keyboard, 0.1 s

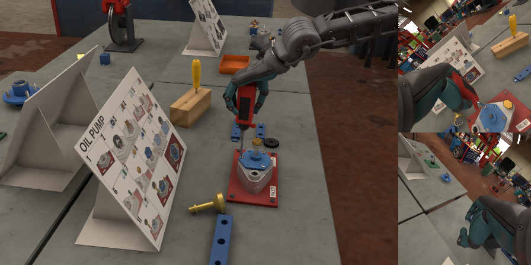R -63 267 1734, -1 100 0, -98 -1 -21, 13, tips 17 27 107, 17 67 108, 6 43 74, -10 41 66. L 122 438 853, -2 100 1, 96 2 -28, 36, tips 14 -22 124, 21 -73 125, 4 -73 125, -13 -66 121. Base. Camera 655, 0 52 86, 100 -1 0

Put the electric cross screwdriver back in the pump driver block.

L> x15
